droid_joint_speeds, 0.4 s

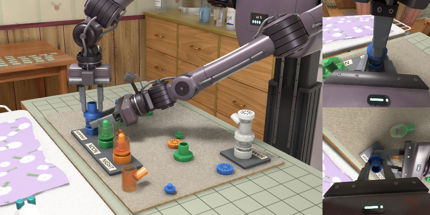R joints 105 18 -133 51 -68 35 82, 645 -260 957, -1 0 -100, -66 75 0, 35. L joints 79 -8 -123 55 6 -16 -75, 639 -254 914, 61 -69 -39, -75 -66 1, 41. Torso joints 746. Base. Camera 1348 631 1371, -70 -62 -35, -67 74 1

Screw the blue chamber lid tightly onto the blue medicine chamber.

[0.00, 0.02, 0.04, 0.01, -0.02, -0.03, -1.98, 0.68, 0.01, 0.00, 0.00, 0.01, 0.00, 0.00, 0.00, 0.68, -0.003, 0.000, 0.000, 0.000]
